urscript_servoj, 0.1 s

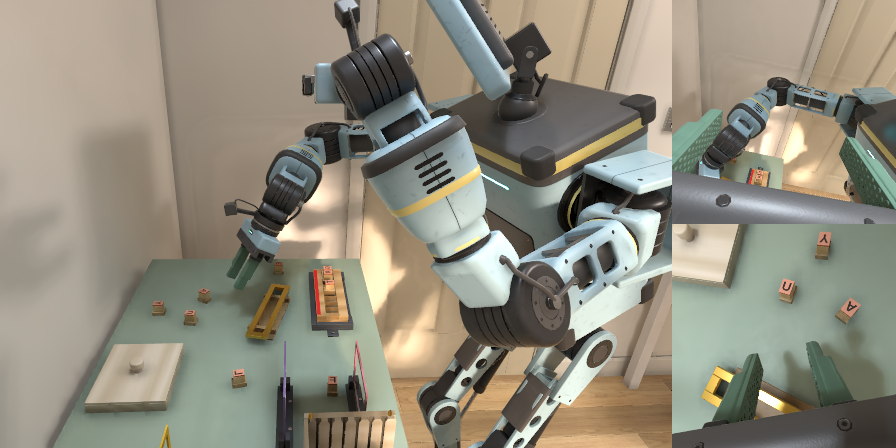R joints 103 39 -90 99 -126 66 60, 612 -165 96, 52 9 -85, 14 -99 -2, 42. L joints 105 24 -30 85 -54 83 -29, 464 58 531, -25 -94 -22, -97 25 2, 110. Torso joints 438. Base. Camera 737 743 651, -32 -85 -42, -94 34 4
servoj([1.8009, 0.6759, -1.5779, 1.7307, -2.1937, 1.1460, 1.0508]) # right
rq_move(158) # right
servoj([1.8262, 0.4113, -0.5245, 1.4831, -0.9387, 1.4509, -0.5041]) # left
rq_move(0) # left
set_torso([0.438])
set_base([0.000, 0.000, 0.0000])

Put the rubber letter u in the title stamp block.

servoj([1.7972, 0.4938, -1.5676, 1.4492, -2.2431, 1.2399, 1.2357]) # right
servoj([1.8295, 0.4110, -0.5238, 1.4827, -0.9383, 1.4510, -0.5026]) # left
set_torso([0.437])
